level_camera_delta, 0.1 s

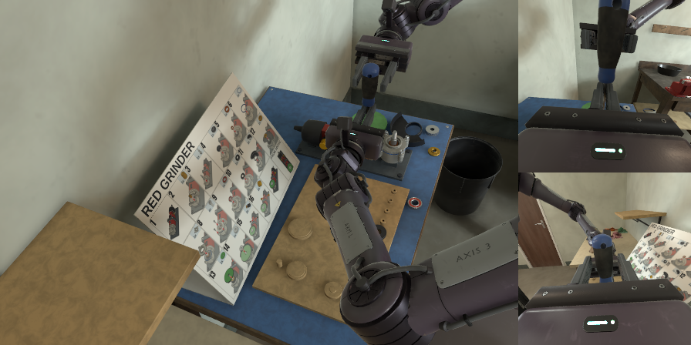R 157 610 755, -43 5 -90, -90 0 43, 46. L 159 685 756, 43 0 90, 90 0 -43, 5. Base. Camera 898, -9 75 66, 99 12 0

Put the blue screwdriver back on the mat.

R500500498500500500500 L500500500500500500495 B500500500
